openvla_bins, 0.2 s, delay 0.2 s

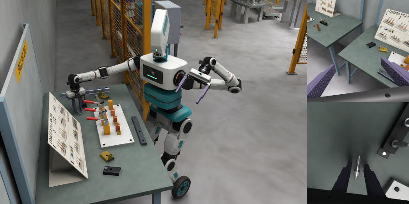R -562 60 2141, -1 86 51, 82 -28 50, 34. L 196 -33 1659, -55 80 -22, -81 -44 39, 128. Base. Camera 1130, 1 -87 -49

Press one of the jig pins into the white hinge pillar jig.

127 127 128 90 140 105 67 128 128 128 128 128 128 255 128 128 128
